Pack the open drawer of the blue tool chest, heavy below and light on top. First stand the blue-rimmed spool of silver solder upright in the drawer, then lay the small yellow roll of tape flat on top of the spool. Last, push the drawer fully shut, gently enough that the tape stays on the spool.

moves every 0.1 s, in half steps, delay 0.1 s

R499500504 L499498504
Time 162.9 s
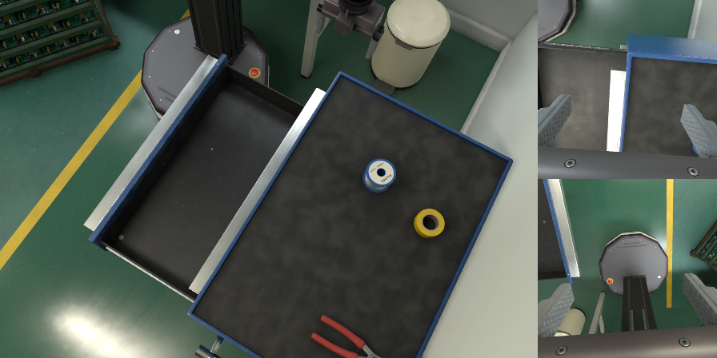C571 R399713444500600500414500551110e358647508 L546738410500600500586500449110e475650437

L500498503
L504498501500500497500
L510498498500502494500
L518496495498502490500e490516481
L524496491499502486500e486524474
L530496487500504482500e483530471
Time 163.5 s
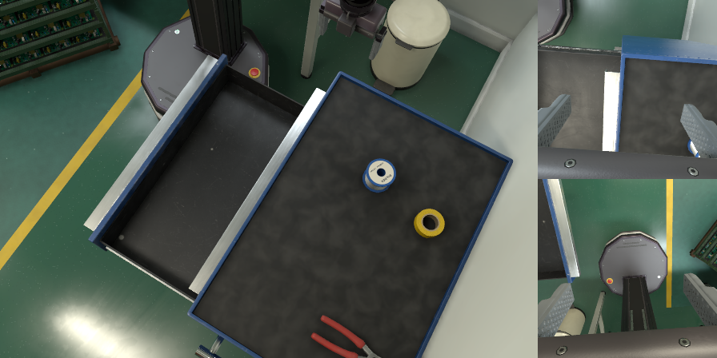C571 R399713444500600500414500551110e358647508 L548738409504600500586496448110e474651434

L537494485499506477500e481536467
L543492482498508475500e479542463
L544488477500510473500e478552462
L546486472501512472500e476560460
R500498503 L546484466502516467500e475566459
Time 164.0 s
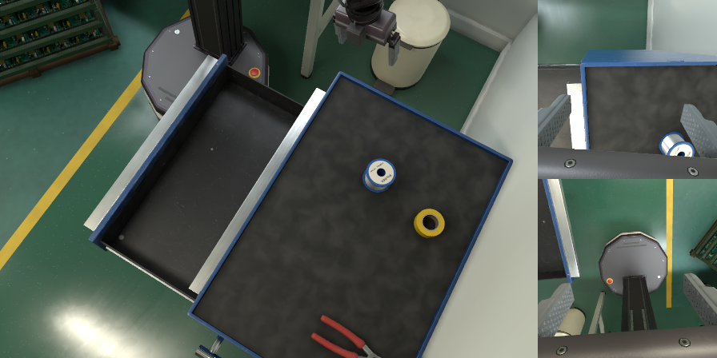C571 R399713444500600500414500551110e358647508 L559736403526597499579478443110e468662425

L544482462504520466500e473572461
L540480455504524466500e476580463
L534482450506526466500e478588467
L528484444508530467500e480594472
L522488439509532465500e484594478
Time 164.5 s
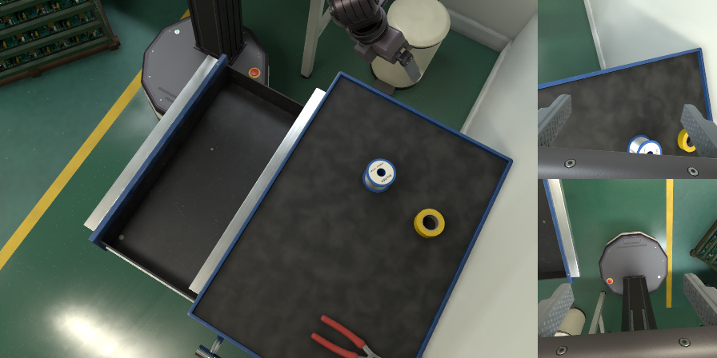C571 R399713444500600500414500551110e358647508 L571732390554584494555459428110e462683415

L513494437512534468500e488598484
L504502435515536471500e491600489
L496512435515536474500e495598496
L487520436516538476500e502596501
L483528440519538479500e503594508
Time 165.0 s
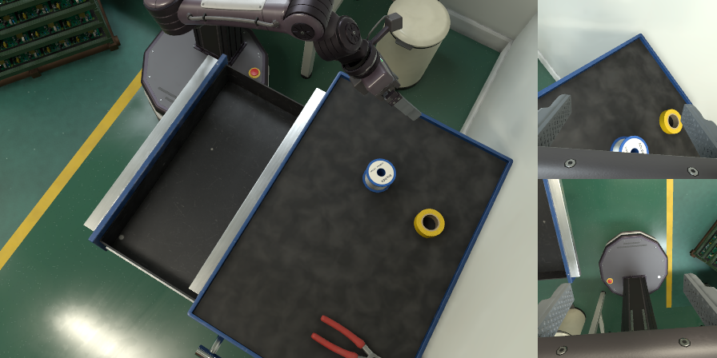C571 R399713444500600500414500551110e358647508 L574732372572567482515459410110e459710411

L479538445522536482500e507588514
L476548452522534484500e508584518
L475550459522532487500e508576521
L474554466521530489500e511568521
L477552475518526492500e513558522
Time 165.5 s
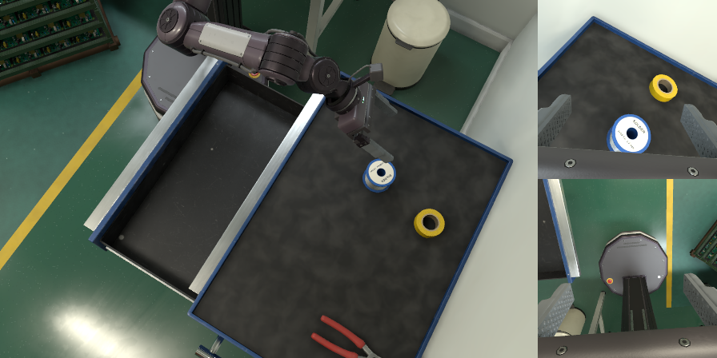C571 R399713444500600500414500551110e358647508 L568744356575559470477480405110e461734415

L479550481518524495500e514550520
L481546488517520496500e513542519
L484540491513516498500e510532516
L488530495510512498500e508524512
L492520501507508498500e506516508
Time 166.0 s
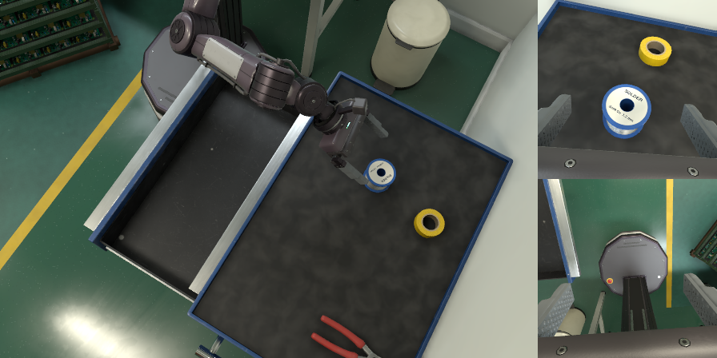C571 R399713444500600500414500551110e358647508 L562758350571561464457497410110e464747421

L496508502e505508504
L497500503
hold
hold
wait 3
L499494504
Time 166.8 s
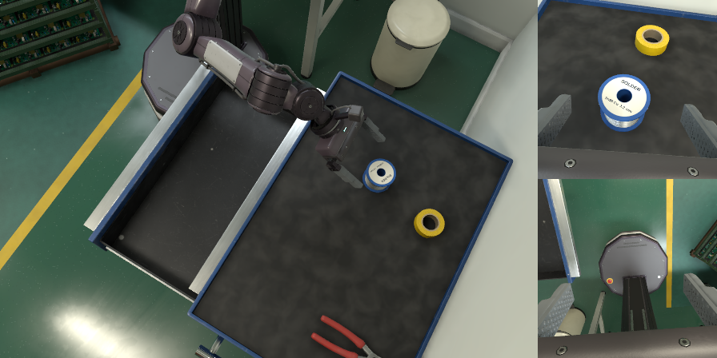C571 R399713444500600500414500551110e358647508 L561761350570562464454500411110e465750422

hold
L499496504
hold
hold
L513514498500500500489
L526530491500500500482
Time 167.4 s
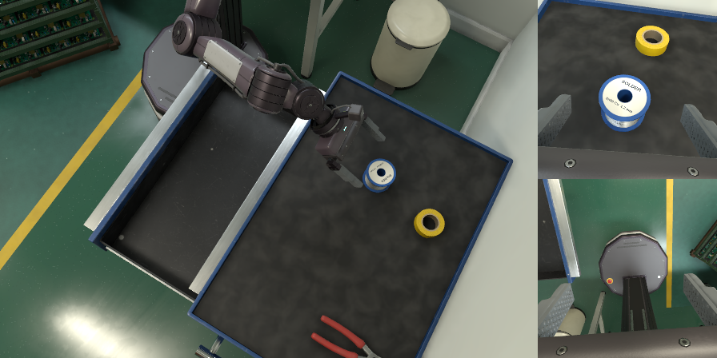C571 R399713444500600500414500551110e358647508 L561761350570561464454500411110e465750422

L531534490
L528532490
L526528491
L522524493
L518520495
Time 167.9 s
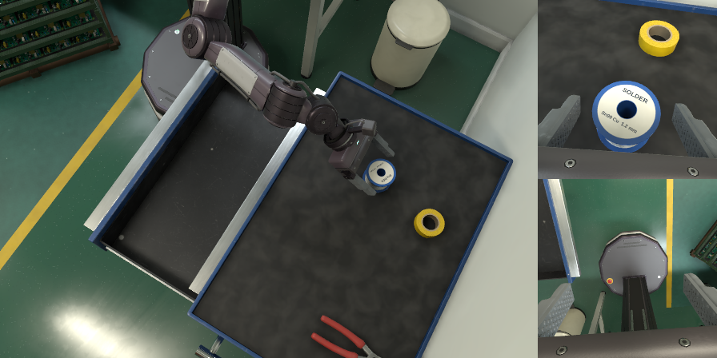C571 R399713444500600500414500551110e358647508 L569771346570562464454500411092e470751422

L515518495500502500460
L510512498500500500460
L504504501500500500460
L502498501500500500460
L500498503500500500490
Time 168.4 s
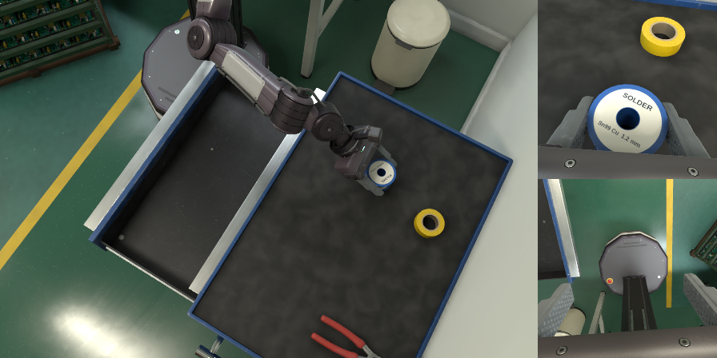C571 R399713444500600500414500551110e358647508 L572775345570562464454500411066e473751421

L500498503500500500490
L500498503500500500490
hold
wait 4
L496474502
L487452502500502500500
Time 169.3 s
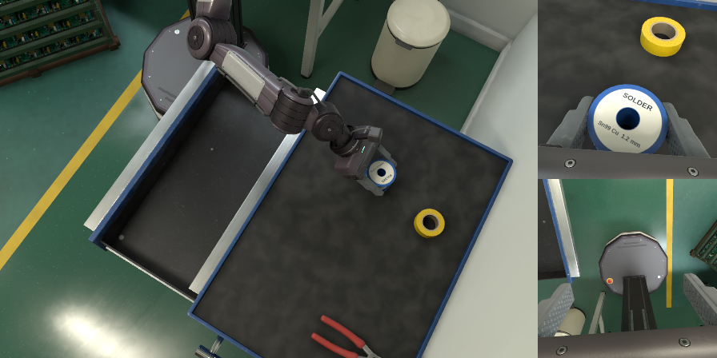C571 R399713444500600500414500551110e358647508 L572775345570562464454500411066e473751421

L462442501498508499500
L431452500498514499500e464506511
L408470499498518499500
L398488498498522499500
L395494495500522500500
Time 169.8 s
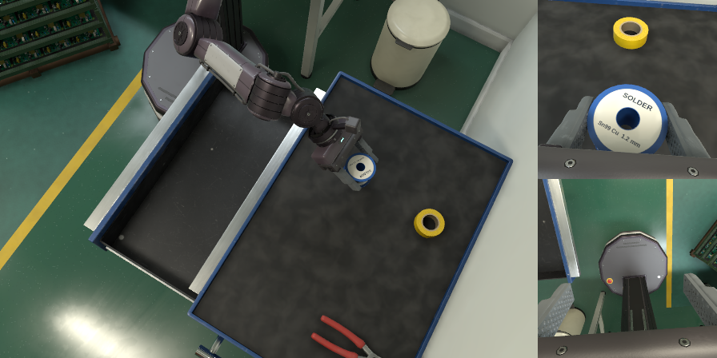C571 R399713444500600500414500551110e358647508 L556765344565562455443500418066e465751423

L396496497500522500500
L395496495500522500500
L394494497500522500500e454512540
L394494497500522500500
L394496497500522500500
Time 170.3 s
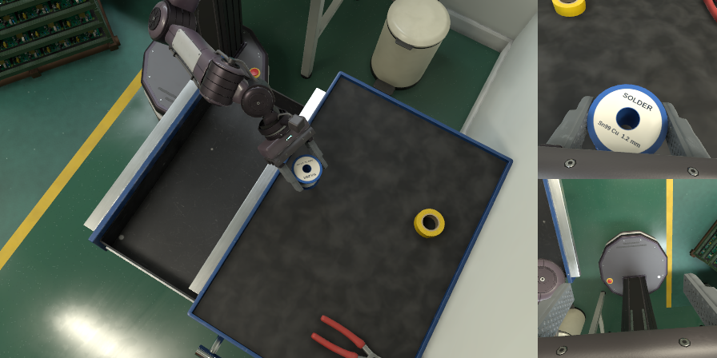C571 R399713443500600500414500551110e358647508 L526765342554562443427500432066e449755434

L394496497498522499500e463506539
L394496497498522499500e486522541
L395502495499524502500e509538538
L397512492499524502500e523544534
L400526489500526500500e535548533
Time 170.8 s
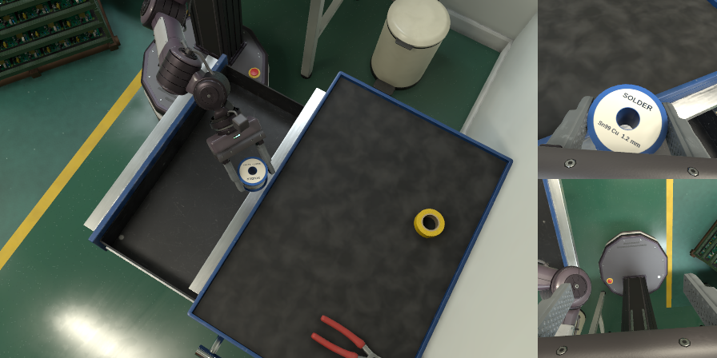C571 R399713444500600500414500551110e358647508 L497766340540561432414500449066e443760445

L404540488500528500500e540546533
L415556484500526500500e540540533
L429568480500522500500e533532532
L446578479500518500500e522522530
L458586479500518500500e519518524
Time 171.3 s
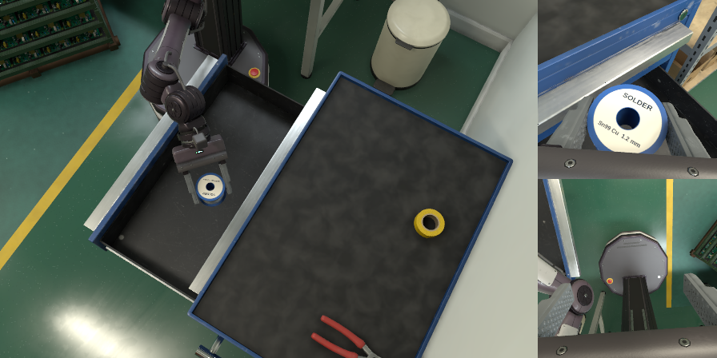C571 R399713444500600500414500551110e358647508 L473781334523562425404500471066e452771455

L469592478499518502500e514514518
L479592476499516502500e512508508
L483592477500514500500e513504498
L484592478498514499500e515502489
L484594478497516500500e517500480
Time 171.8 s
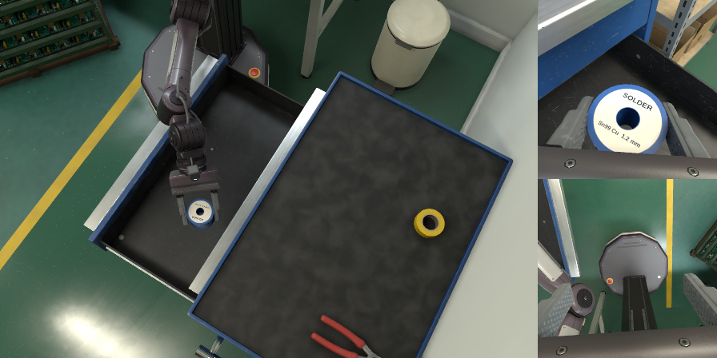C571 R399713444500600500414500551110e358647508 L465808327511562422401500486066e456775459

L486592477499516502500e512492468
L489584479500514500500e504486459
L487572481500512500500e500480455
L492552488500508500500e504482459
L495530493499504502500e504486469
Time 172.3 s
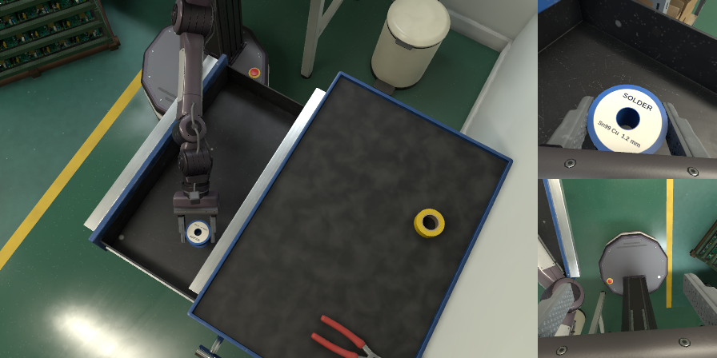C571 R399713443500600500414500551110e358647508 L460833320500562422400500500066e458772452

L501510498e502490480
Le502496489
L500492503498500499500
L500494503
hold
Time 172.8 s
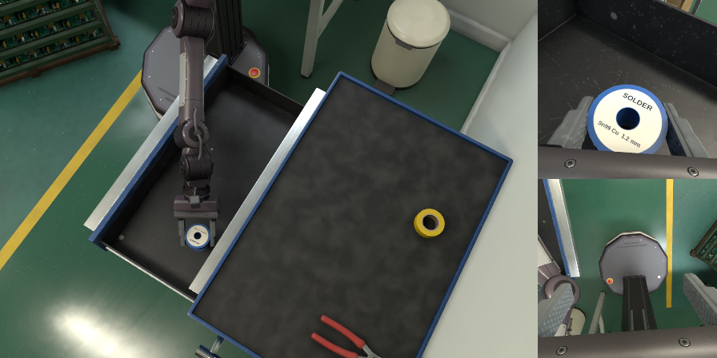C571 R399713444500600500414500551110e358647508 L460836320499562421400500501066e458771448

hold
hold
L500504503
L500514503
L499518504
L500512503
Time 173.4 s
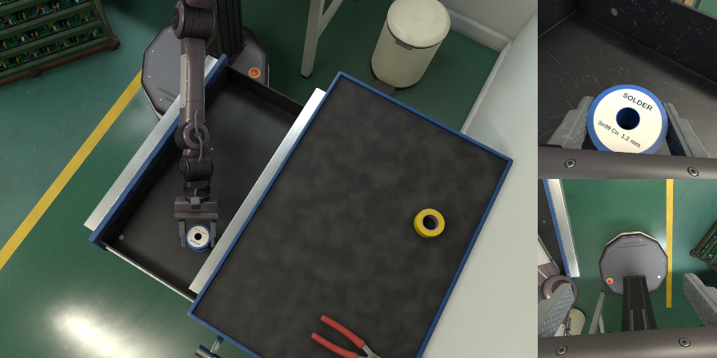C571 R399713444500600500414500551110e358647508 L460839319499562421400500501066e459770447

L500506503
L500502503500500500526
hold
hold
hold
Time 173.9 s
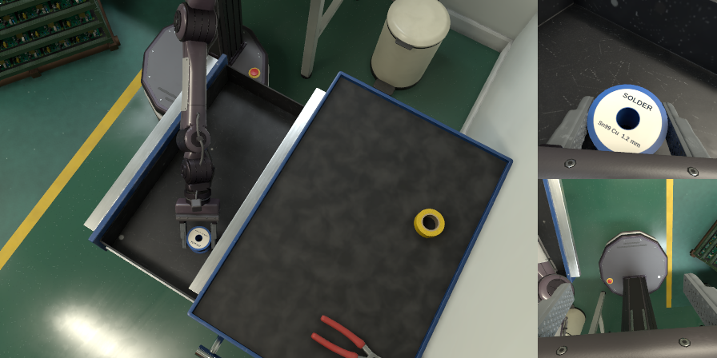C571 R399713444500600500414500551110e358647508 L460842319499562421400500501066e461770445

hold
hold
hold
hold
hold
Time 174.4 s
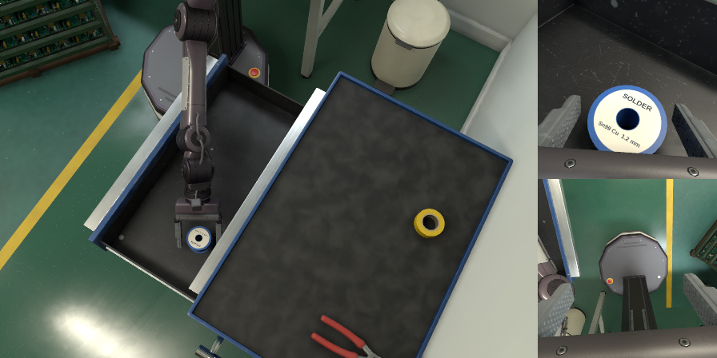C571 R399713444500600500414500551110e358647508 L460841319499562421400500501092e461770445

hold
L499470504
L499440507500500500503
L498422514
L498420520
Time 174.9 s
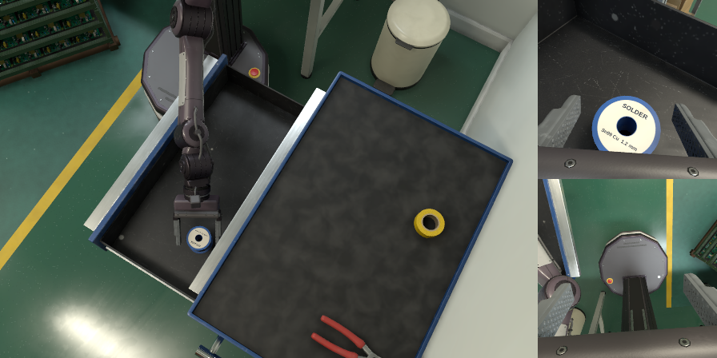C571 R399713444500600500414500551110e358647508 L460833320499562421400500501092e458771449

L500450516e498510520
L500482506e522512506
Le525512498
L501470511
L500428530500502500506e493510532
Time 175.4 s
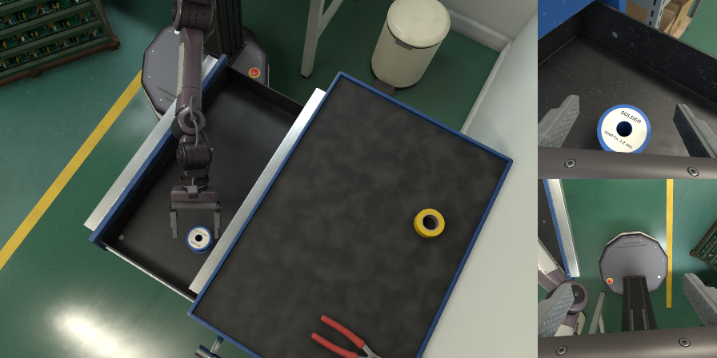C571 R399713443500600500414500551110e358647508 L460824323499562422400500501095e458774455

L500402540e507514538
L498400541498500499503e515514532
L502400540e518512522
L504402538500500500504e516510512
L514404536e516506503
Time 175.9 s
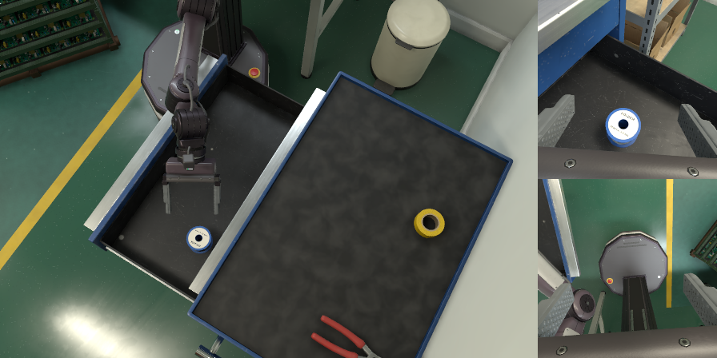C571 R399713444500600500414500551110e358647508 L461798333499561421400500501108e460778464

L523404534e519504493
L542410531500498500500e527504484
L561420524500494500500e537504476
L579434516500490500500e542500470
L593450507500486500500e542498468
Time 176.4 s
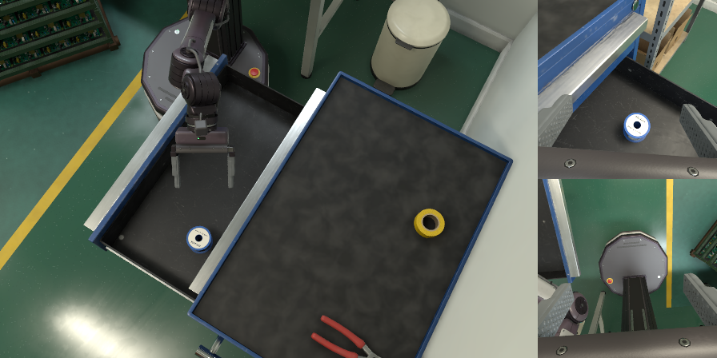C571 R399713444500600500414500551110e358647508 L472774341501561421400500498108e466779463

L601466501500484500500
L605480496500484500500
L604490493500486500500
L604494491500486500500
L604498491500486497500e509488468
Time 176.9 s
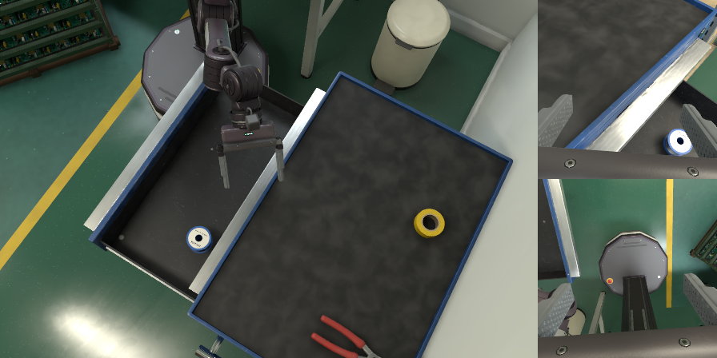C571 R399713444500600500414500551110e358647508 L501768339512562422401499484108e472778456

L607498490500486497500e513486467
L606498492500486500500e515482462
L604496491499486502500e517482459
L604498491500486500500
L604498491498486499500
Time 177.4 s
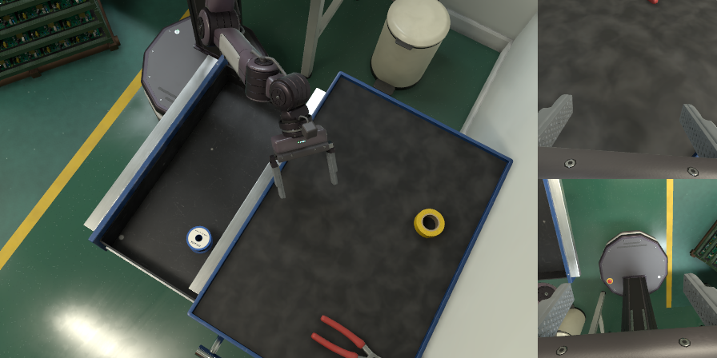C571 R399713444500600500414500551110e358647508 L530768336522562425404499471108e474774446

L604496491498486499500
L603496492500486500500
L604496493500486500500e549472466
L604498491498488499500e555470468
L604496491498488499500
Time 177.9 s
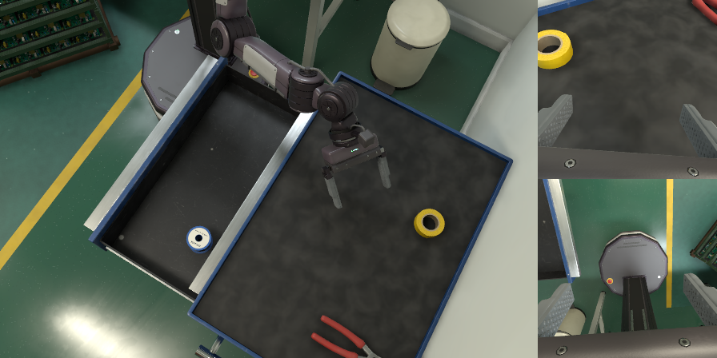C571 R399713444500600500414500551110e358647508 L560768332532562428409500459108e484766435

L603496492500486500500
L594496493500486500500
L579496495498490499500
L558496498498492499500
L537496501
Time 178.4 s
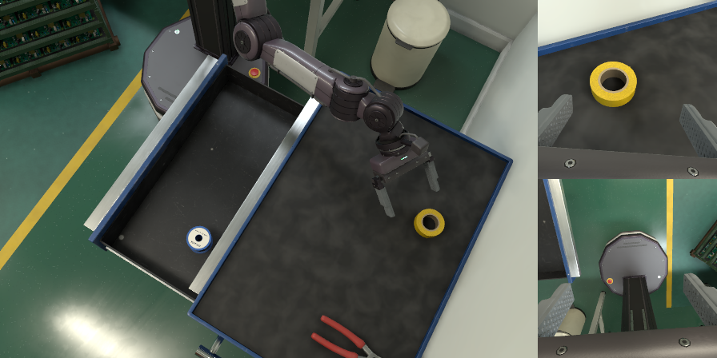C571 R399713444500600500414500551110e358647508 L586768329539562432414499450108e499756426

L517496502
hold
hold
hold
hold
L509512487500498500495
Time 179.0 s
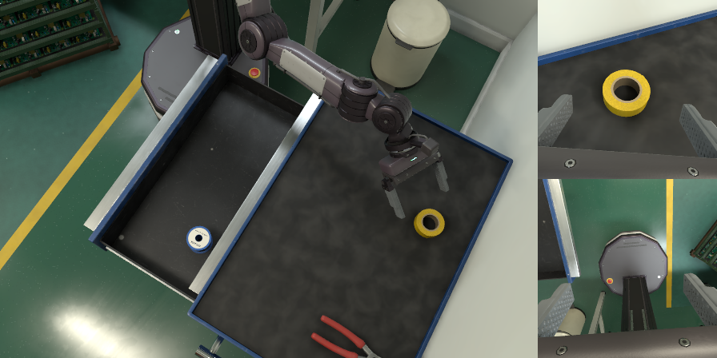C571 R399713444500600500414500551110e358647508 L589768329540561432414500448108e502753425

L519528472e531474492
L522532469e536470492
L519528472
L514520478500502500495
L512516484
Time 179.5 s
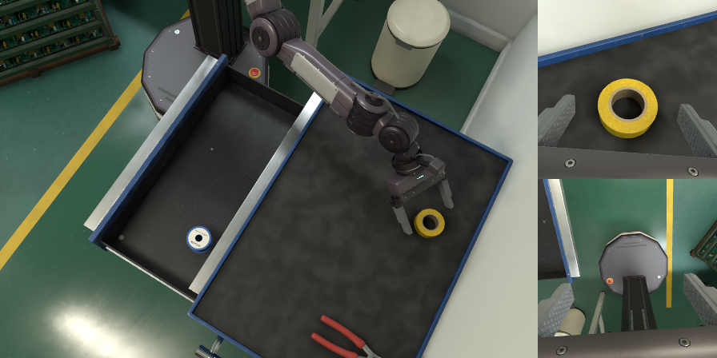C571 R399713443500600500414500551110e358647508 L595776321541562433415500448099e509747423

L505508491498500499495
L501502498
L500500500500500500495
L500496503
L499496504500500500495
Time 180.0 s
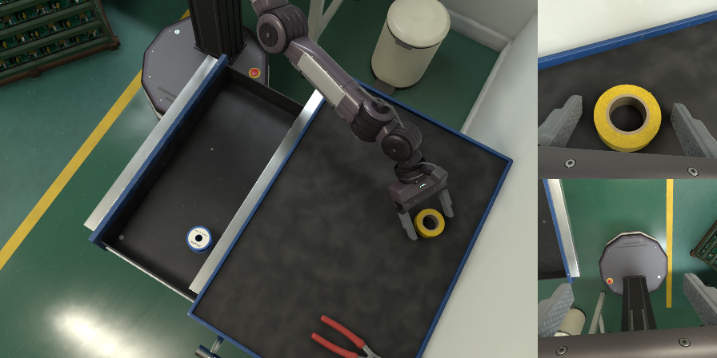C571 R399713444500600500414500551110e358647508 L596778318541562433415500448089e513742423

hold
L499496504500500500495
hold
L496496505500500500495
L496498505
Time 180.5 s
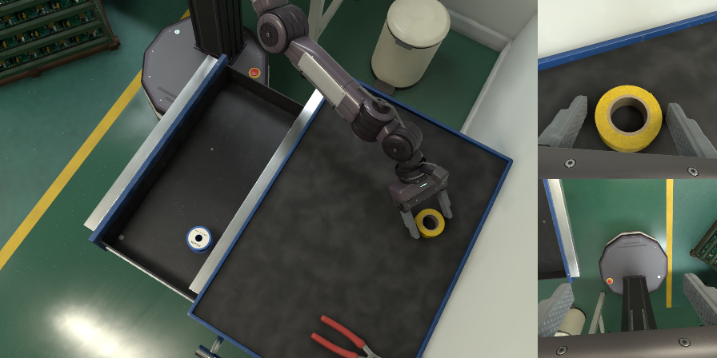C571 R399713444500600500414500551110e358647508 L596778318541562433415500448074e513742422

L499498504498500499495
hold
L497496503500500500495
hold
L499496504500500500495
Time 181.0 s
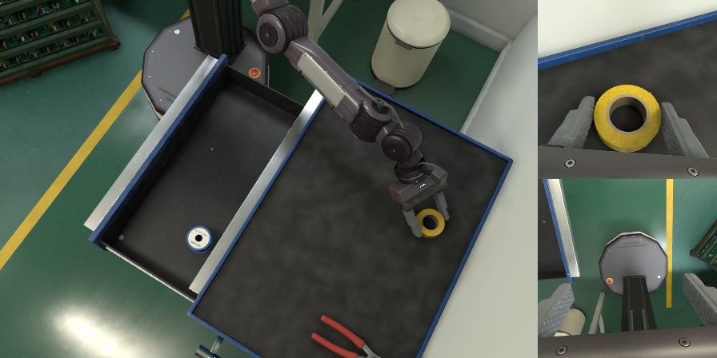C571 R399713444500600500414500551110e358647508 L596778318541562433415500448064e513743422

hold
L498492506500500500495
L492470506
L483448507
L457446513500504500500
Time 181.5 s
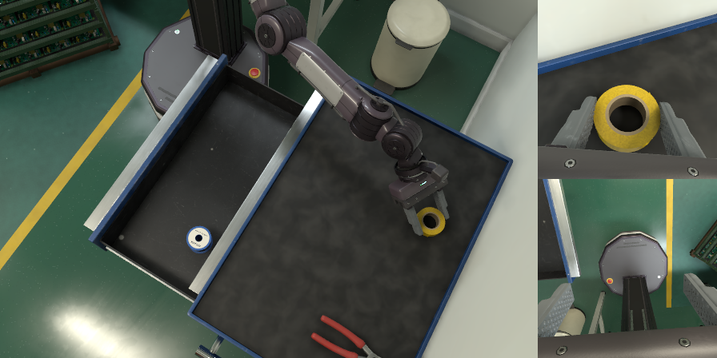C571 R399713444500600500414500551110e358647508 L595774319541562433415500448060e512743422

L426458517499506502500e448546508
L405474520500508500500
L396486521500508500500
L394490521500508500500
L391490521500510500500e445546532
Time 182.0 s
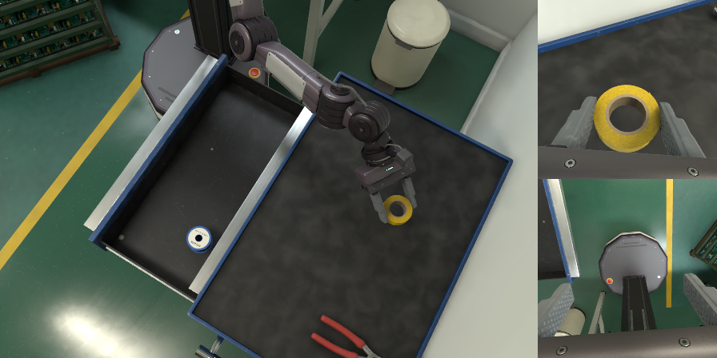C571 R399713444500600500414500551110e358647508 L572766323537562430411500454060e496755425

L389492523500510500500e454544537
L392492522500508500500e460538537
L392492522500508500500e465532536
L391492521500510500500e473530537
L391492521500510500500e484528536
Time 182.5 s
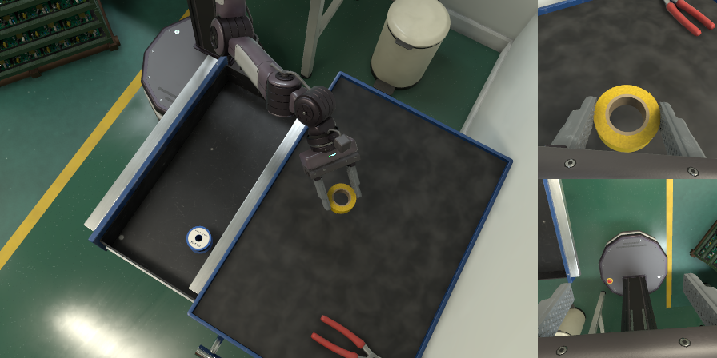C571 R399713444500600500414500551110e358647508 L542764329531561427408500461060e483767435

L392492522502508501500
L392496522500508500500
L391502521500510500500
L391510518500510500500e499516531
L392520517500510500500e498514530
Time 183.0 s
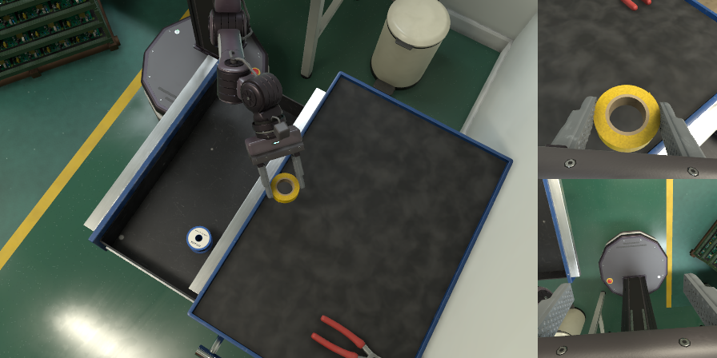C571 R399713444500600500414500551110e358647508 L512763334524561425405500470060e480774446

L397532514500512500500e481514528
L400542511500512500500e468512530
L406554507500512500500e460510534
L414564504500512500500e449506537
L422574501500510500500e432500538
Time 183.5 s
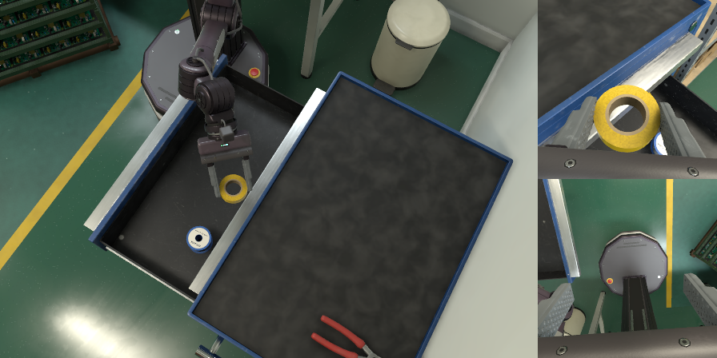C571 R399713444500600500414500551110e358647508 L484776336516562423402500480060e475778455

L432582499500510500500e436498537
L442590494500510500500e459500531
L451594492499510502500e477500523
L461598490499510502500e488500514
L468600491500508500500e496500502
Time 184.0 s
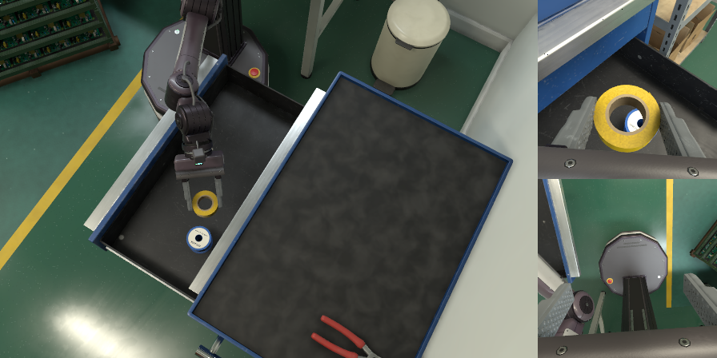C571 R399713444500600500414500551110e358647508 L467801334508562422401500489060e462778465

L472596489500508500500e501498493
L477584490500508500500
L483562493e492494485
L490540496500502500500e485492487
L494518500e488492492
